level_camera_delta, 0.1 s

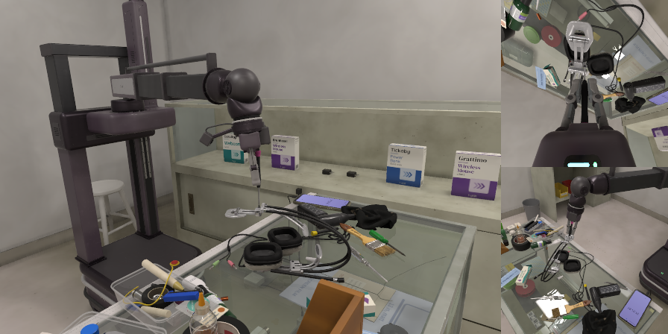R 4 211 681, 12 98 -17, 3 17 99, 9. Camera 396, -1 26 97, 100 3 0

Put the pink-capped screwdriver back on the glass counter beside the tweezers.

R501499503489496504491
